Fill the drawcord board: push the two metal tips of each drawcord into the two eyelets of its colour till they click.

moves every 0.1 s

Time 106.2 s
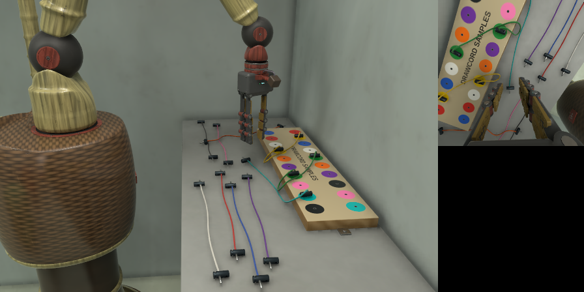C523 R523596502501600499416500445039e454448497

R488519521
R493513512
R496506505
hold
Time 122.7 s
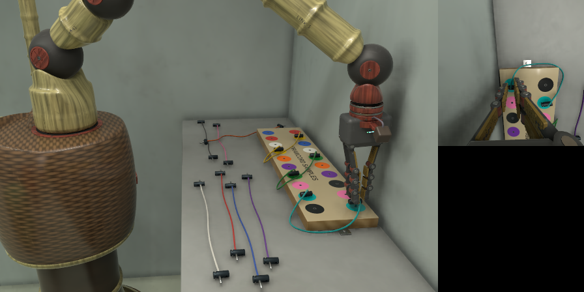C523 R576604430507600501401507493014e484482460

R498504501
R497509501
R496511502
R496512502
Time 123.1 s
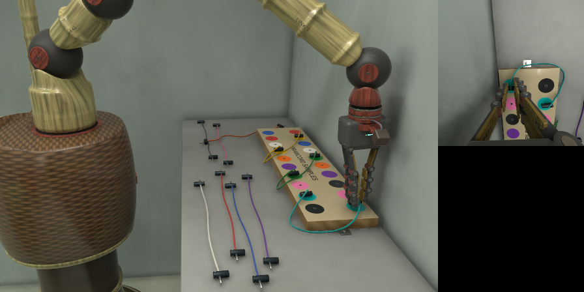C523 R575605430507600501401507492014e485483460

R495515502
R494518502
R494519503
hold
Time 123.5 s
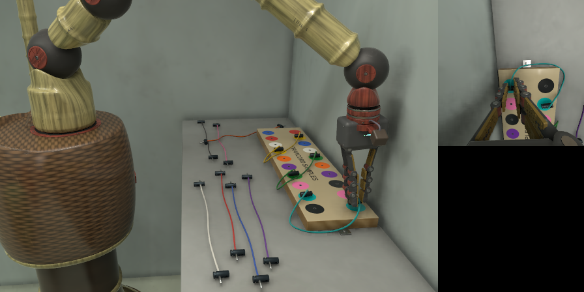C523 R575605430508600501401508492014e485484460

hold
R493523503
R492526503
R492527504
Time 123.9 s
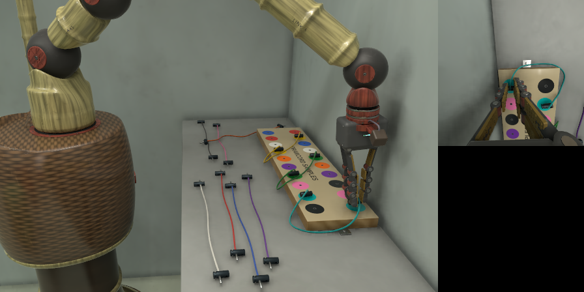C523 R575605430509600501401509492014e485484460

hold
hold
R492527503
R491530503
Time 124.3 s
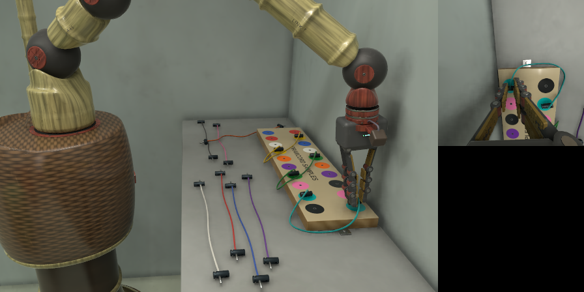C523 R575605430509600501401509492014e485484460

R490533504
R490534504
R490534504500500503497
R490534504500500503508
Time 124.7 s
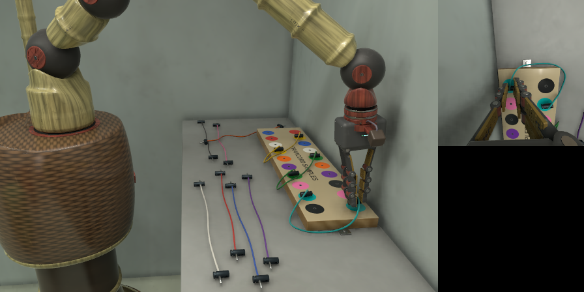C523 R574605430510599501401510492015e484484460

hold
hold
hold
R491533504500500504510
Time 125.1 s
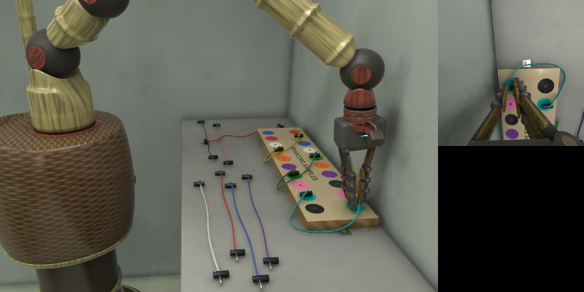C523 R574606430510599501401510493015e484483460

R491533504500500504493
R492529504500500503494
R492526504500500502490
hold
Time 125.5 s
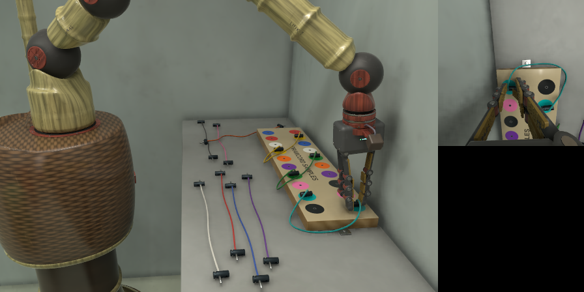C523 R574607430511599501401511493021e484484460

hold
R496511502500500504520
R499498500
R500488500
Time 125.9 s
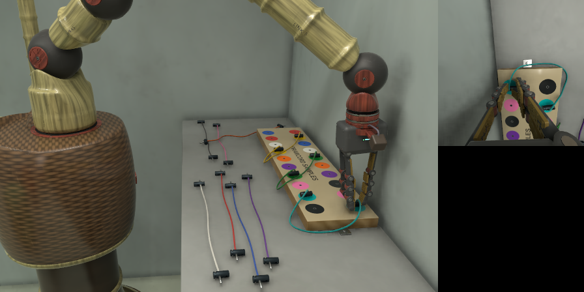C523 R575607430508600501401508493029e485484460

R498478503499500502500
R490467517
R483463533499501500500
R478467550500504500500
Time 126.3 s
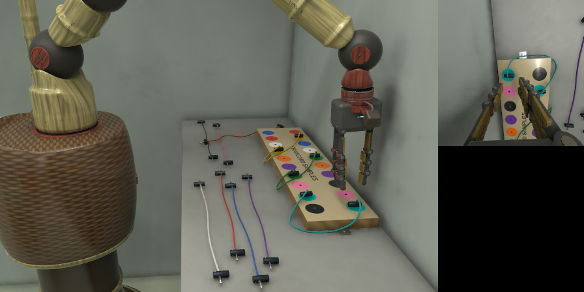C523 R571596439508600500400508494039e480475464

R478475561501509500500
R482484567501516501500
R486489570502522501500
R489494572502526502500
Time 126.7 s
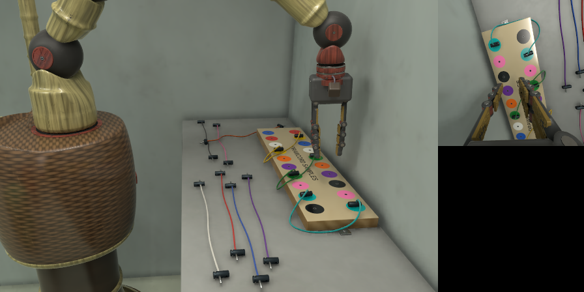C523 R565590465507600500402507518039e474464478

R490495572502528502500
R492496573502530503500
R492496574502531503500
R493497574502531503500
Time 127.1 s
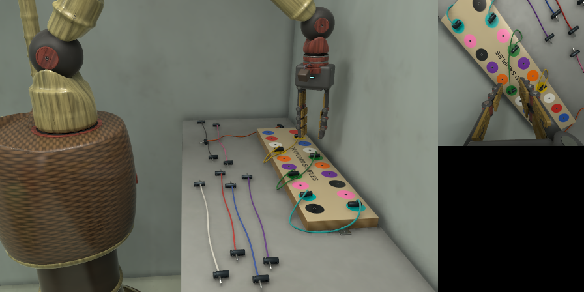C523 R563589495504600499417504556039e472461492

R494497574502530503500
R494498574501528502500
R495499574501526502500
R495500574501522501500
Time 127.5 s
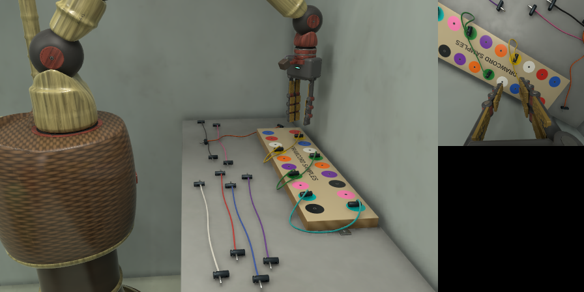C523 R561589524501600499444501583039e473463506

R496500573501518500500
R495501572501511500500
R496501572
R497503571
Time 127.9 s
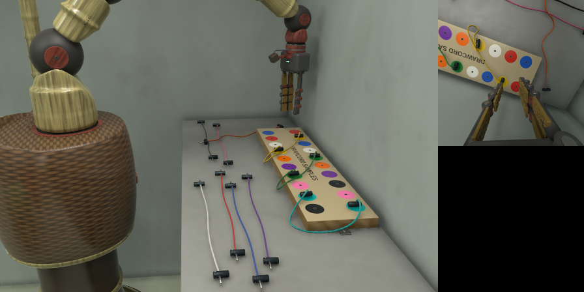C523 R560590554500600499456501590039e474468521

R496506570
R496512567
R496516562
R496522548
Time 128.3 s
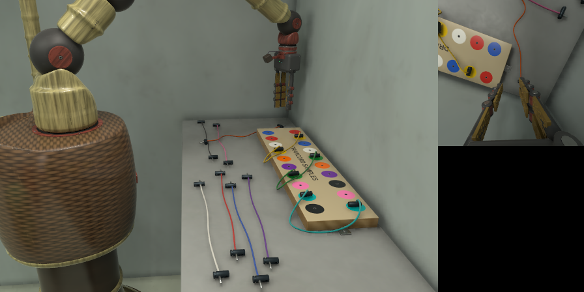C523 R559595581500600499456501590039e476477535

R497523534
R497519520
R499511511
R499505504
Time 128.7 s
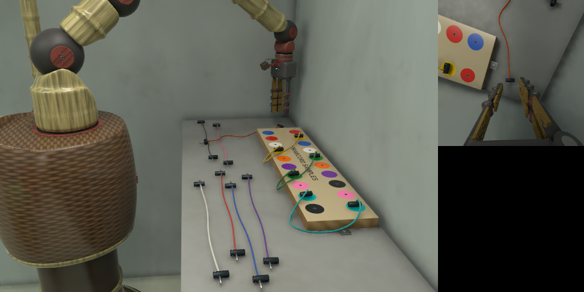C523 R559603589500600499455501589039e477484542

hold
hold
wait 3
R500498497
hold
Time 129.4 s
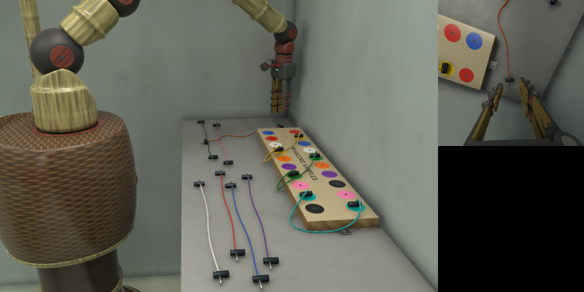C523 R559603589500600500455500589039e478485542

hold
hold
hold
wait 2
R496509496500502500500
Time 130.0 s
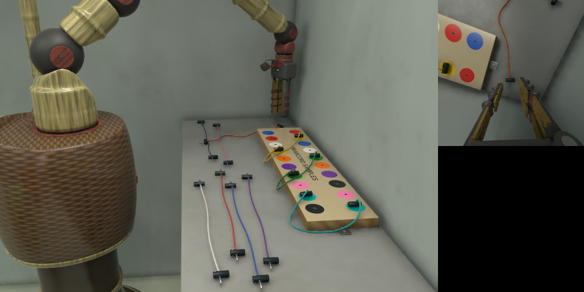C523 R559603589501600500455500590039e478485542

R493520494500504500500
R493525494
R497520497
R499514498
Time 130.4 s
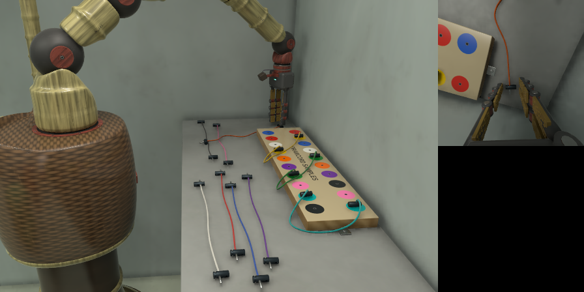C523 R557612588500600500459500591039e479488542

R499510499
R499504499
hold
R499498498
R499498498500500500487
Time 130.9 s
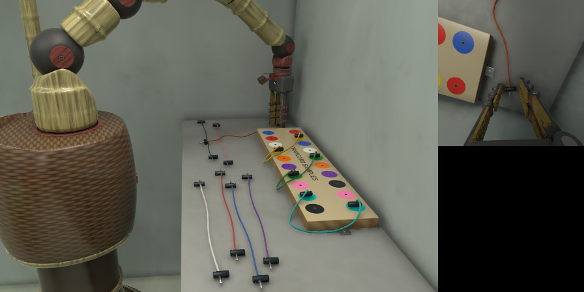C523 R557615588500600500458500591039e479490542

hold
hold
hold
hold
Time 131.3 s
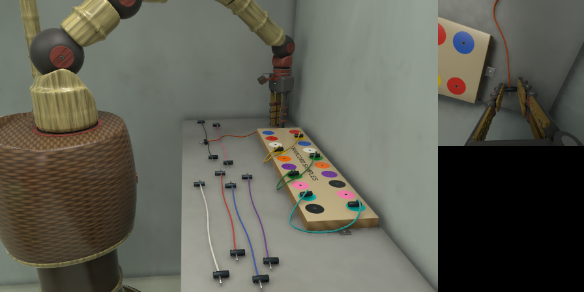C523 R557615588500600499458501591028e479490542

hold
hold
R499497499
R499494499
R500489499
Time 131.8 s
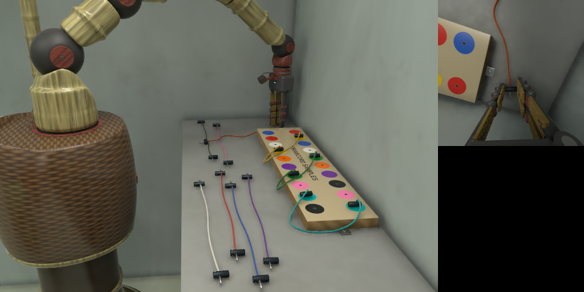C523 R557614588500600499458501591028e479489542

R497482497
R492475495
R490477494
R493485497
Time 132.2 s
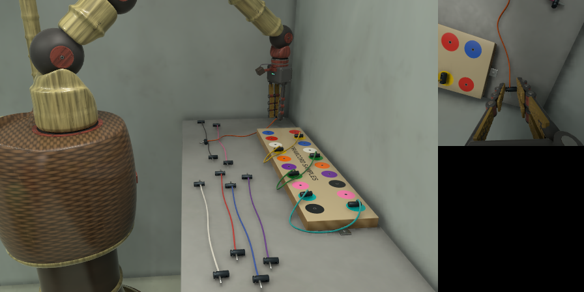C523 R555606587501600500458501591028e476483541

R497496498
hold
hold
hold
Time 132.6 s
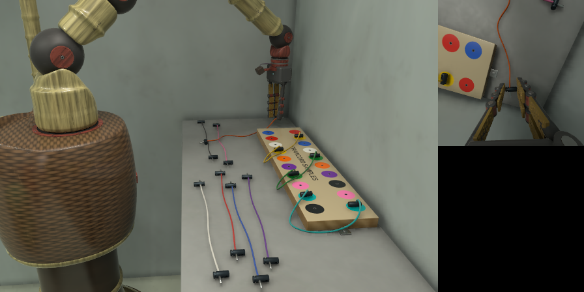C523 R555606587500600499458501591028e476482541

R496487496
R492475494501502500500
R487457488501512500500
R481448480500524500500
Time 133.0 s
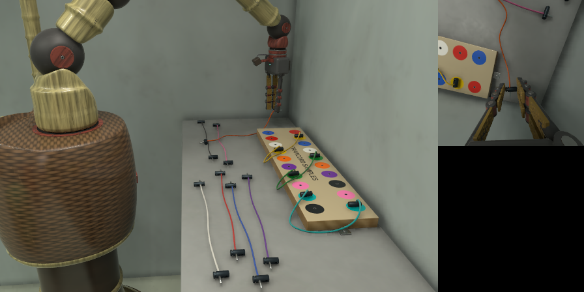C523 R551595584501600500468500595028e472475538

R480451465500535500500
R481463451500543500500
R484478440500549501500
R487487438500552501500
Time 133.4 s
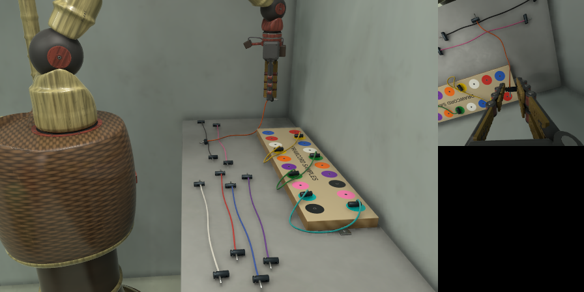C523 R544582564501600501528499596028e462459526

R489495437500553502500
R491497439500552502500
R493499440505548506500
R495500442512544510500
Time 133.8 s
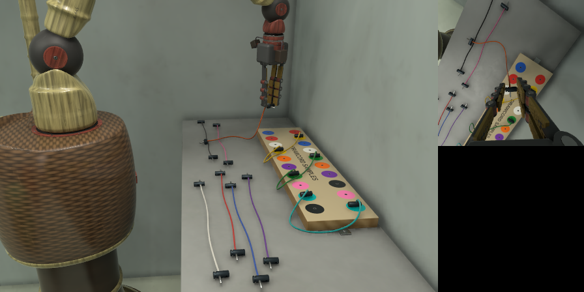C523 R540581541498600506583499556028e459453514

R498502442520540512500
R499505444525536511500
R502508445530532508500
R504514448532528505500
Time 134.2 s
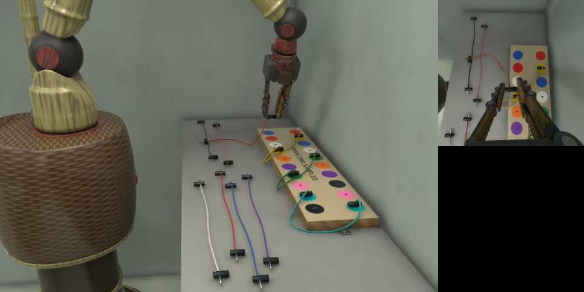C523 R540584519496590544599499510028e462454493

R510525454533523503500
R516534462531516500500
R517537473523509499500
R514532485514504498500
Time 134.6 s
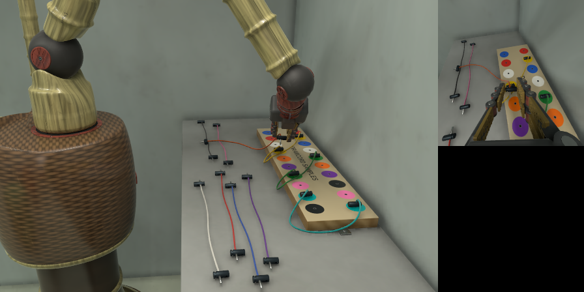C523 R546597504507567574599501490028e473470472

R508522496506501498500
R504514501
Re514505498
R499501501
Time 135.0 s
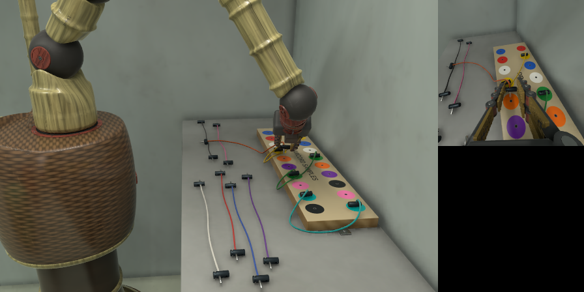C523 R548603503508564576599499490028e478477468

R499499500
Re509501498
hold
hold
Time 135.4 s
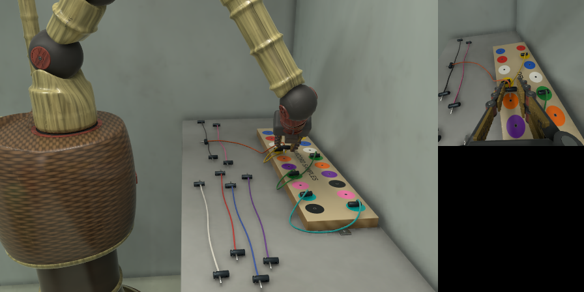C523 R548603503508564576599499490028e479477468

hold
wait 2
R498498502
R498498503
hold
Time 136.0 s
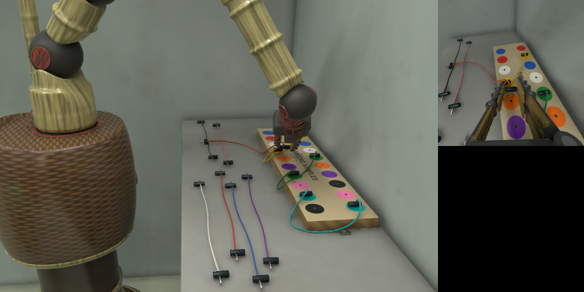C523 R548603504508564576599499490028e479476468

hold
hold
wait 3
R499499497500499500500
R499500493
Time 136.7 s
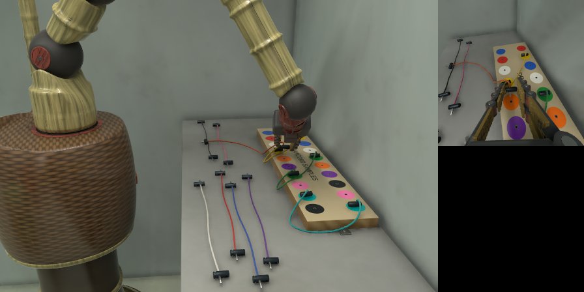C523 R548603503508564576599499490028e479477468

R499502492
R498503495
R498503499
R499503502
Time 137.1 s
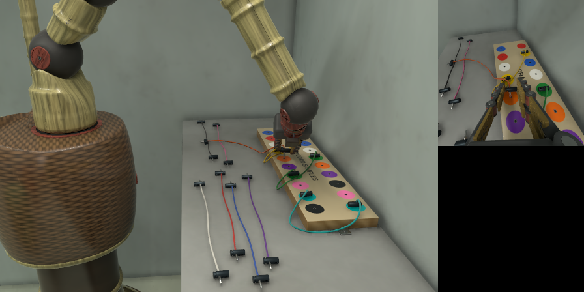C523 R548605501508564576600500490028e480478467

R499503502
R499503501
hold
hold
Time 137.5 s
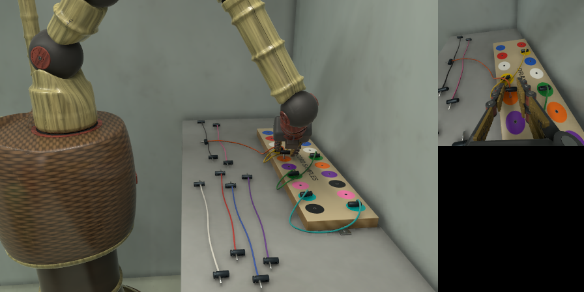C523 R548606501508564576600499490028e481479467

hold
R498499499497500500500
R499500497494500500500
R498500496490500501500
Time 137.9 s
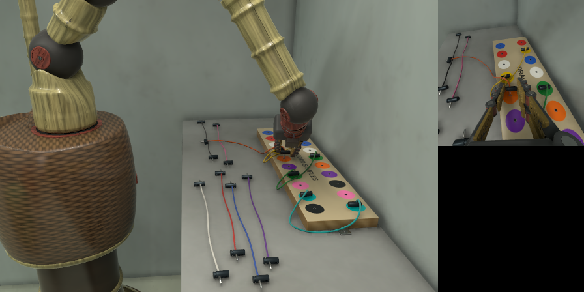C523 R548606501507568573600499491029e480478468

R498500496487500501497
R498500497483500502500
R498500498480500502500
R498499500478500502500
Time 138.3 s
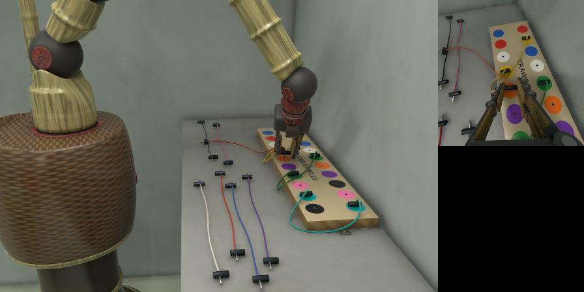C523 R548607500505583555600500490029e477471474

R498499502477500502500
R498500503476500502500
R498500503475500502500
R498501504476500502500
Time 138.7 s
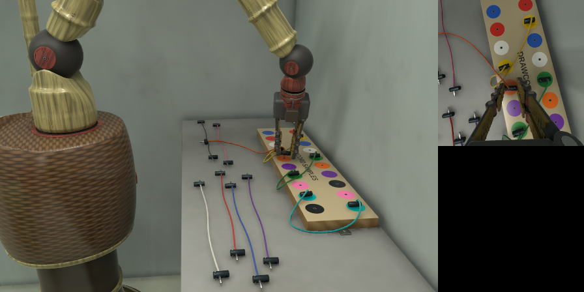C523 R548607500503597525599500490028e474465486

R499502504477500502490
R499503502482500501490
R499504501487500501490
R498505499492500501500
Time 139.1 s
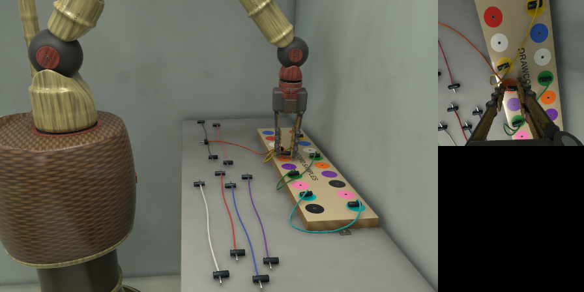C523 R548608502501600501599500490027e474464496

R497506499
R497506499
R496506499
hold
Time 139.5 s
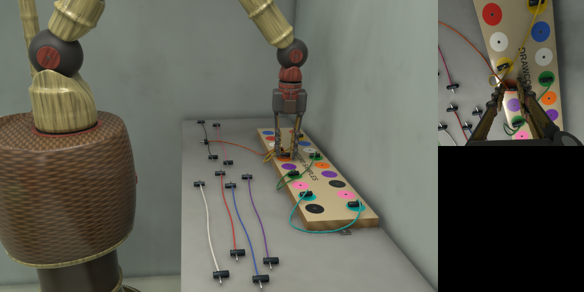C523 R548609502501600500599499490027e475464497

hold
R497502500500500501510
R498500500500500501508
hold
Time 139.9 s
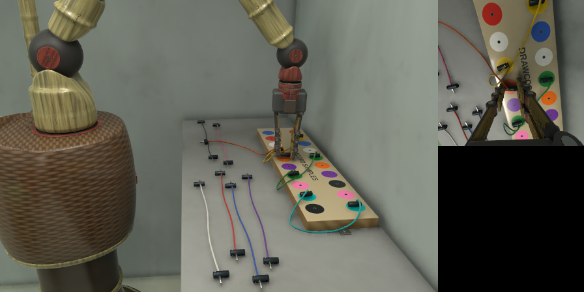C523 R548609502500600500599500490027e475464497

R498498501
R497490503
R497481505501500500483
R498482504
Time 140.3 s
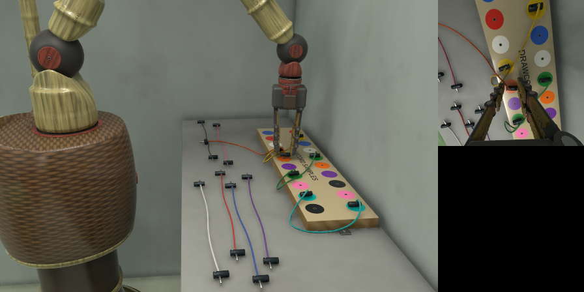C523 R548605503500600500599500490028e473462498

hold
hold
hold
hold
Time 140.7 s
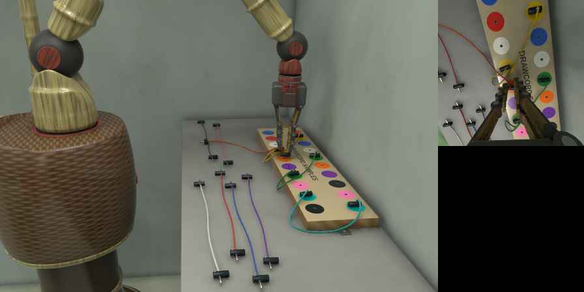C523 R548604503500600501599500490013e472462498

hold
R498503499
R497509499
R496512500
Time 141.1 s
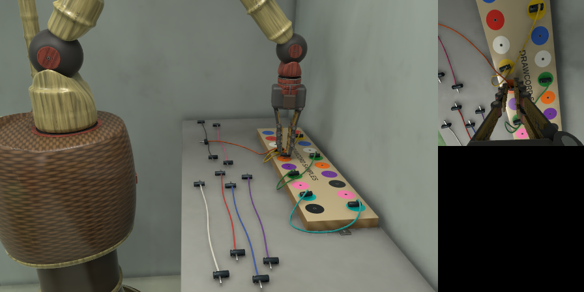C523 R548606503500600501599500490013e473462498

R495511500
R494515500
R493518500
hold
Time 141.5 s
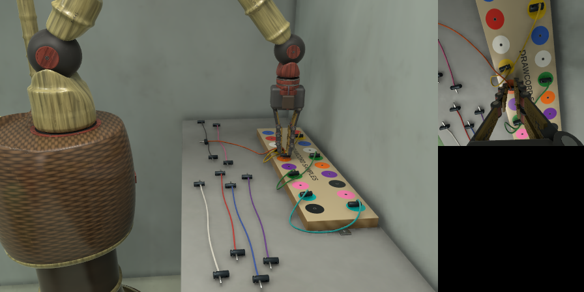C523 R547606503502600500599498490013e473463498

R493517500
hold
R500499500500500500500
hold
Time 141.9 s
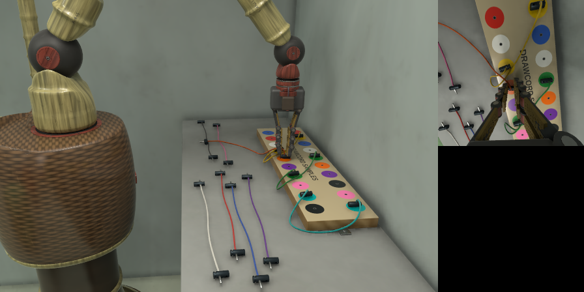C523 R547607503502600499599498490013e473463498

hold
hold
hold
R497499499
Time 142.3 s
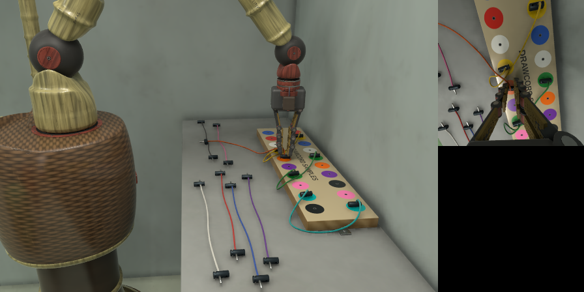C523 R548607503502600500600498490013e473463498

R496499499501500501500
R496498499501500501527
R496490500
R496479501500498501500
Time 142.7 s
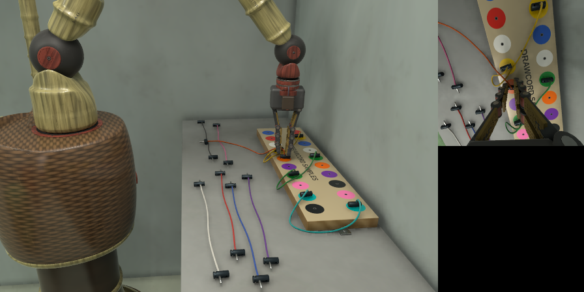C523 R547605503501600500600499490014e472462497

R490469507500485500500
R481467512500469500500
R473473517500456500500
R472480518500450500500
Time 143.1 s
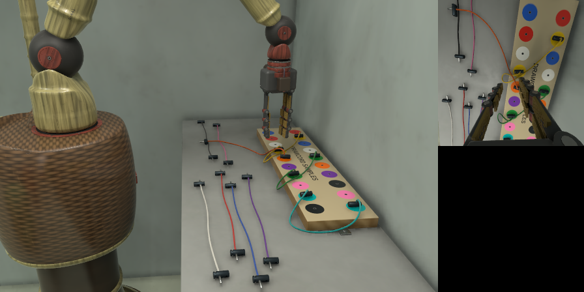C523 R539594508501600501594499535040e463454499

R472489517500447501500
R474492515500446501500
R474495513500446501500
R476495512500446500500
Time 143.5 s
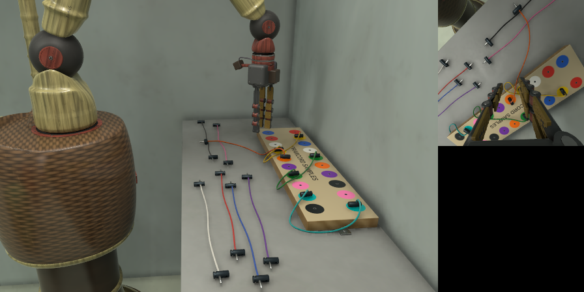C523 R529592514500600500545500589040e456449502

R477496512500447500500
R479497511500447500500
R480498511500447501500
R481498511500446501500
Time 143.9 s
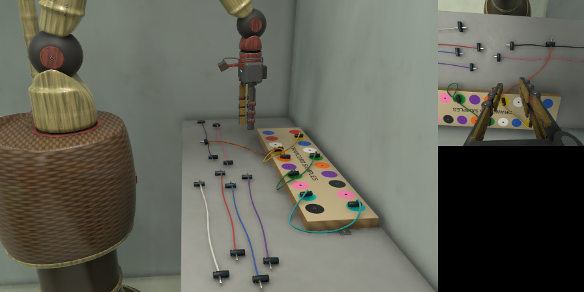C523 R521591519500600500473500596040e450446504

R482498511500446500500
R482498511500446500500
R483498511500447500500
R483499512500447501500
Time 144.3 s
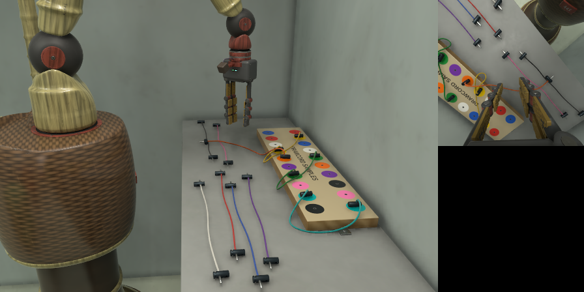C523 R514591524500600499415501552040e446444506

R484499513500446500500
R484499513500446500500
R483500514500447500500
R484500516500447500500
